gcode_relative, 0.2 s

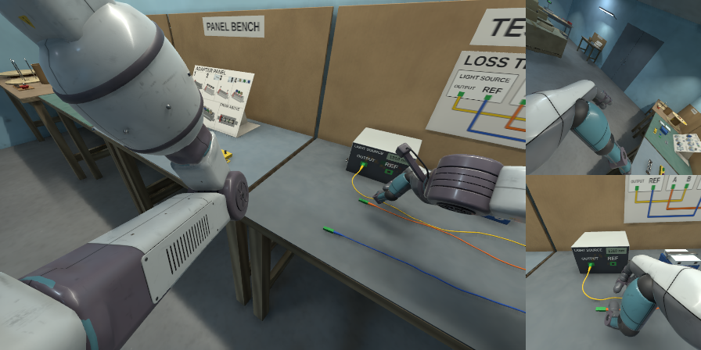R 818 -24 56, 21 50 -84, 93 -36 1, 9, tips 25 38 133, 26 80 135, 9 54 93. L 396 573 447, 58 70 -41, 77 -64 0, 119, tips 21 14 152, 30 -130 154, 6 -130 154. Base. Camera 255 43 445, 71 40 -58, 49 -87 0

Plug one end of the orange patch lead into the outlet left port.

T1 G91 G1 X-4.2 Y0.6 Z-15.3 A-0.2 B0.3 C7.2 S8.6
